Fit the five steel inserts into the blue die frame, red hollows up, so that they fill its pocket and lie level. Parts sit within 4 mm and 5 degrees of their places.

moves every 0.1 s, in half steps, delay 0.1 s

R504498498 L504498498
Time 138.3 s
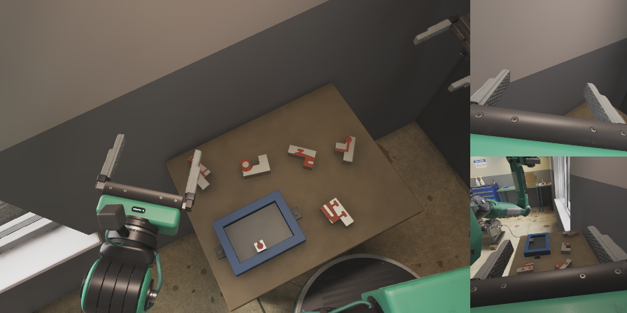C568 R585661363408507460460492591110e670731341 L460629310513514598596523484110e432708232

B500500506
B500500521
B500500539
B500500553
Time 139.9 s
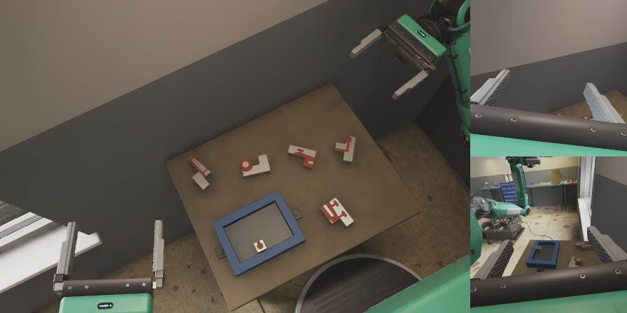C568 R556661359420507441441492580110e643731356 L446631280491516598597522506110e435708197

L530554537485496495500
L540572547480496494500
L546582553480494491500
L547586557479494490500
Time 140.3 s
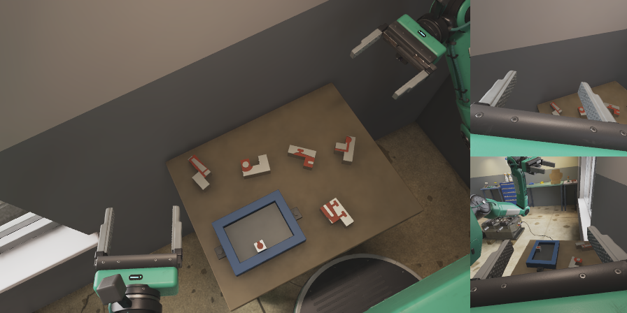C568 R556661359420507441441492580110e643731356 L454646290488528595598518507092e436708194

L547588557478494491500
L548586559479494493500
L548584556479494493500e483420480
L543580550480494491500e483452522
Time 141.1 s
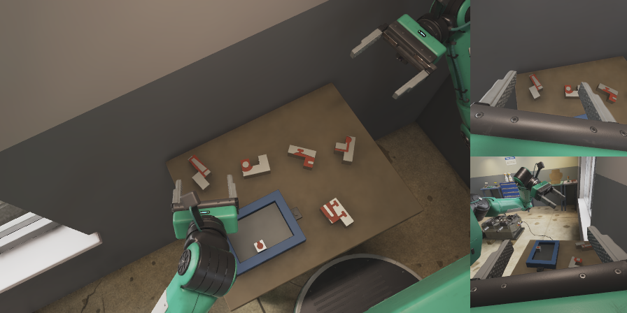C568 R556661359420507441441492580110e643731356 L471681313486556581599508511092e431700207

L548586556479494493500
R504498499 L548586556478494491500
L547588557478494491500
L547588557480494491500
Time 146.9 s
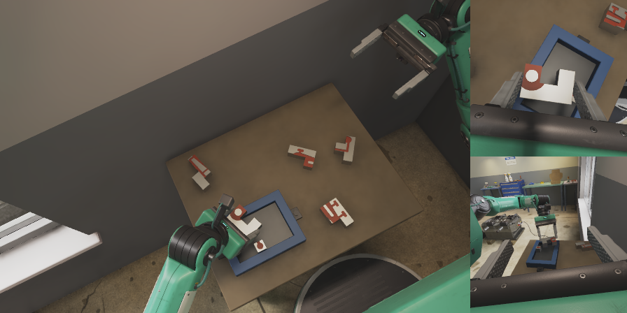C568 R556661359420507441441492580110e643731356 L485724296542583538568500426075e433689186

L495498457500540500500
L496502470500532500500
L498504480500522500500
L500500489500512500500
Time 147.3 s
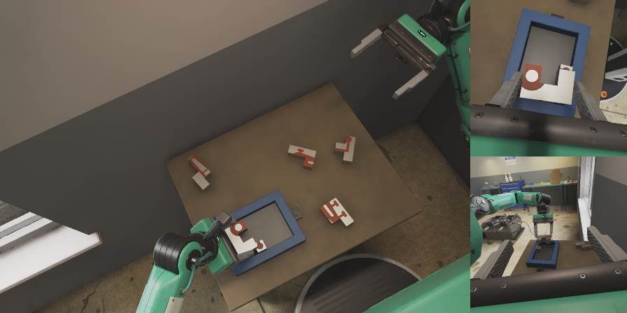C568 R556661359420507441441492580110e643731356 L484725288549583526547500412075e434686184

hold
hold
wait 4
L504494499
hold
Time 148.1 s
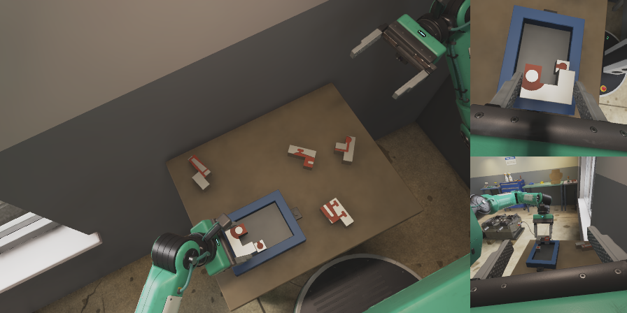C568 R556661359420507441441492580110e643731356 L484725287550583524544500410075e434686184

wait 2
L501494499
L501498499
L503502497
L503504497
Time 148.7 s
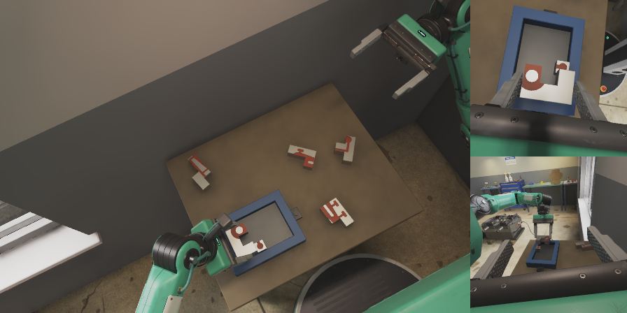C568 R556661359420507441441492580110e643731356 L484726287550583524544500410075e434687184

L501504496500498500500
L501504499
L501504499
L501504499
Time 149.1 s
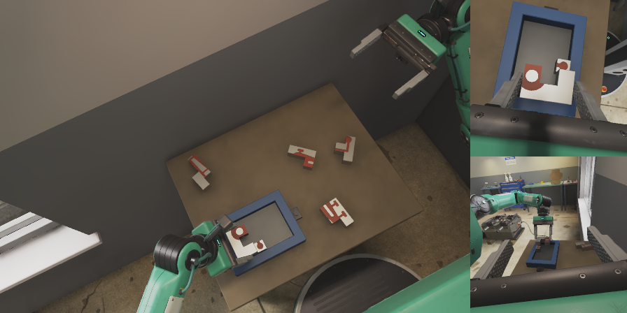C568 R556661359420507441441492580110e643731356 L484728287550583524544499410075e434686184

L501504499
L503504497
L503504497
L501504499
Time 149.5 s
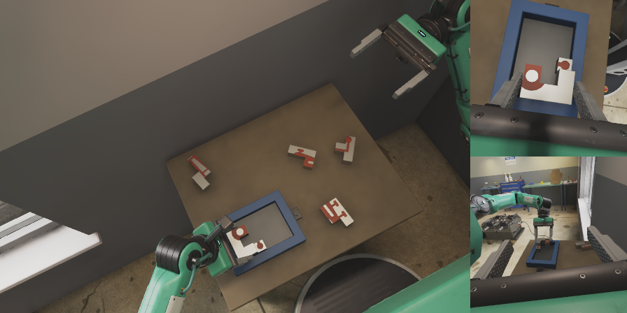C568 R556661359420507441441492580110e643731356 L484730287550583524544500410075e434687183

L501504499
L501504499
L503504497
L501504499
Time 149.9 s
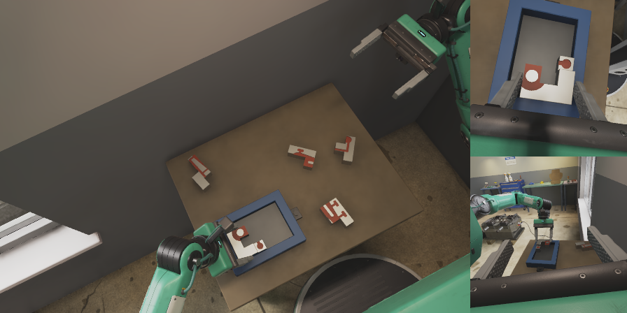C568 R556661359420507441441492580110e643731356 L484733287550583524544500410075e434687183

L501504499
L501504499
L503502497
hold
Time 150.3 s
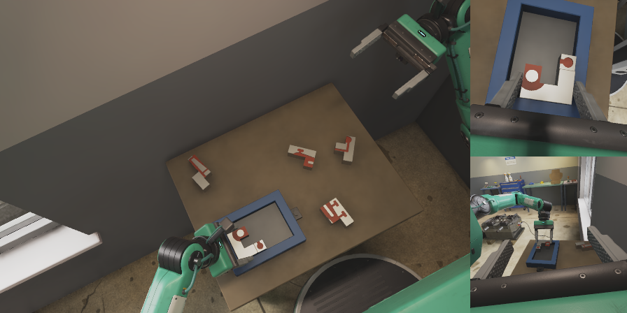C568 R556661359420507441441492580110e643731356 L484735287550583524544500410075e434688183

hold
hold
L503498497500500500510
L503496497500500500508
hold
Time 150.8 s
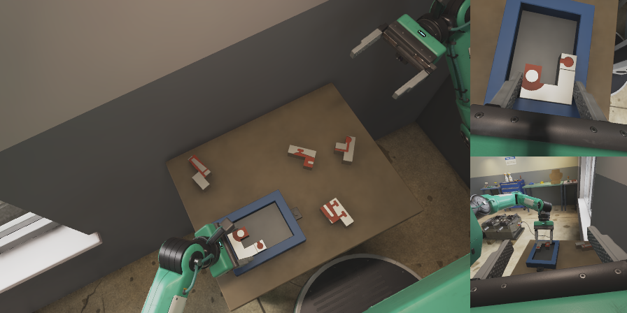C568 R556661359420507441441492580110e643731356 L484735287550583524544500410085e434688183

hold
hold
hold
hold
Re520490506 L503498500
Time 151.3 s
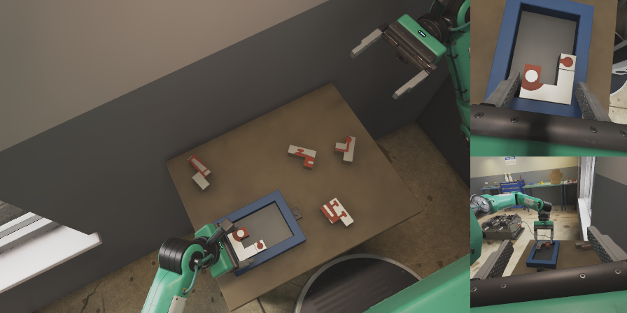C568 R556661359420507441441492580110e643731356 L484735287550583524544500410083e434688183

Re553470515
Re580452520
R504498499e583442520
Re577438517
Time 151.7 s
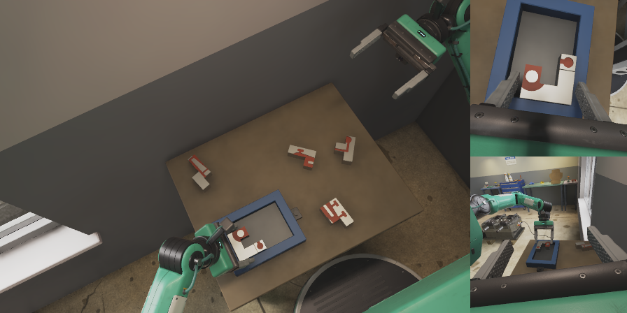C568 R556661359419507441441492580110e657722359 L484735287550583524544500410083e434688183

R503498497e570432515
Re562432512
R503500497500500500500e556432510
Re547432508
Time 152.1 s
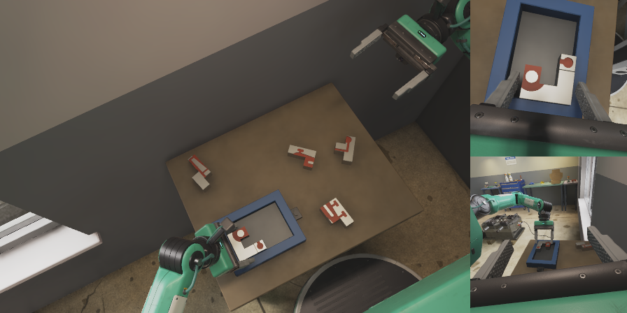C568 R556661359419507441441491580110e671708362 L484735287550583524544499410083e434688183

Re544432505
Re535432505
Re532438502
Re518456502
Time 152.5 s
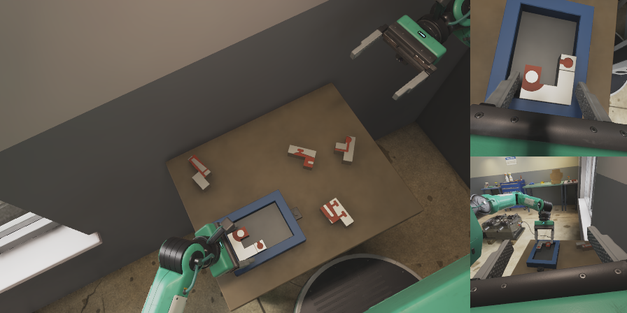C568 R556661359419507441441491580110e680694362 L484735287550583524544499410083e434688184

hold
hold
R501500499500500500481 L501496499
R501506499500504494500 L500480497
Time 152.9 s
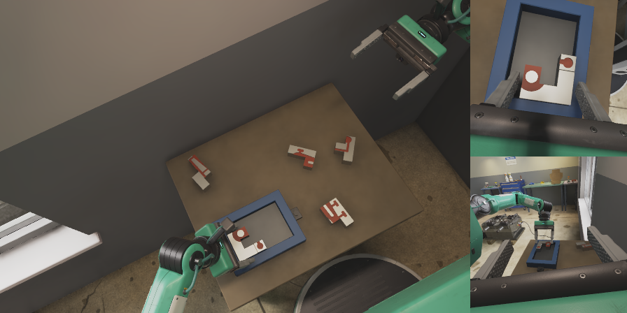C568 R556661359419507441441491580108e681692362 L484735287550583524544499410083e434688184

R501514496500512489500 L500462497
R503530492502520482500 L499454501
R502546490503526477500 L497452508501496499527
R502566490503528475500 L491440520503492494500
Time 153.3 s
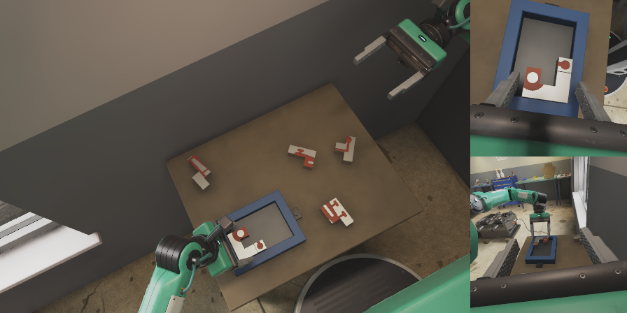C568 R556666358415515450449497586091e687688360 L484728288550583525545499411083e434687184

R503582489503530472500 L487426529503488494500
R503594486503530472500 L482410539504488493500
R505600485503530472500 L481400543504486493500
R505604485503530472500e523472489 L479396545504484493500
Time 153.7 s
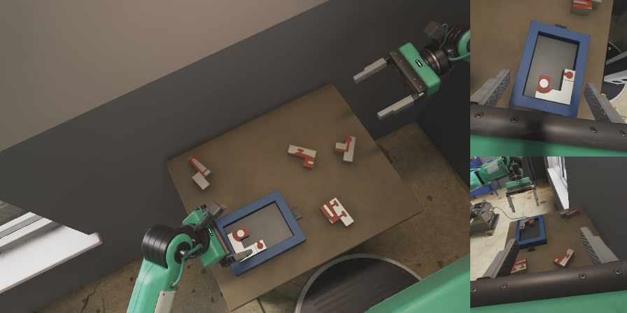C568 R556683356411533469468503595091e695683356 L480712295552580531552500415110e432692192

R505606485505530473500e511474495 L479394545506484494500
R503606486505530473500e500478503 L479394545507486493500
R503604486503530472500 L479394545507486493500
R503598486503530472500 L479396545507484493500
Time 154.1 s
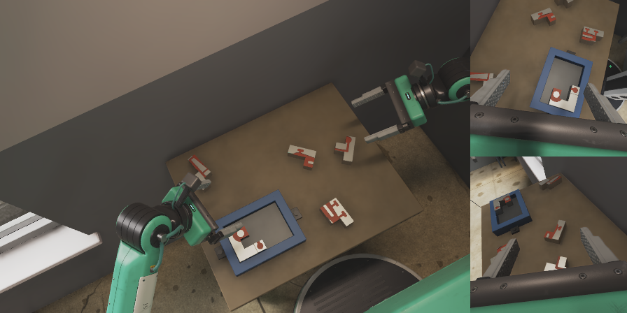C568 R556706353415551489490505599091e695679356 L475690305551576540561500421110e430695207

R503590489503530472500 L479396545506484494500
R503574492503530472500 L481404541506486494500
R503558494503530475500 L485416536506488494500
R501542496503524480500e454514522 L490440524504490496500
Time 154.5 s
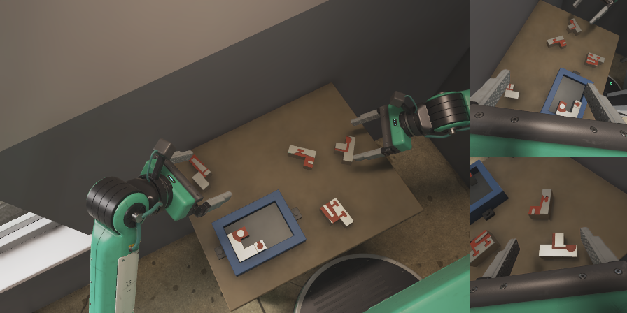C568 R557724351426567507512503599091e687683360 L471669314550572548569500428110e429691223

R501528496502518484500e466504519 L494462514503494497500
R503512497 L499482504
R501502499
L503498497501498501500
